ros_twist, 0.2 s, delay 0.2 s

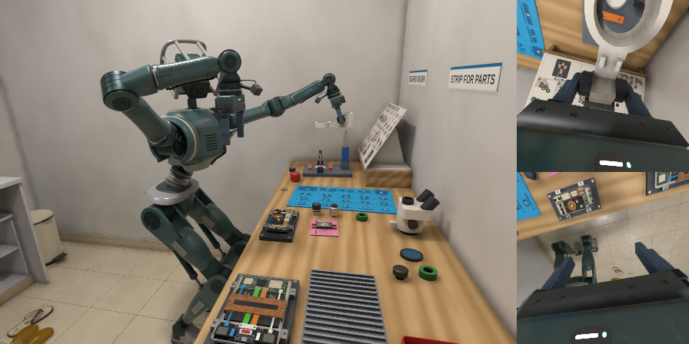R 337 -343 332, 0 0 -100, 0 -100 0, 110. L 633 425 281, 30 1 -95, -6 100 -1, 74. Base. Camera 650 -1166 484, -27 92 -29, 96 27 -5

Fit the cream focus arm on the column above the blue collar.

right_twist: {linear: {x: 0.000, y: 0.000, z: 0.000}, angular: {x: 0.00, y: 0.00, z: 0.00}}
right_gripper: {position: 0.110}
left_twist: {linear: {x: -0.008, y: -0.001, z: -0.049}, angular: {x: 0.00, y: 0.00, z: 0.00}}
left_gripper: {position: 0.064}
cmd_vel: {linear: {x: 0.000, y: 0.000}, angular: {z: 0.00}}
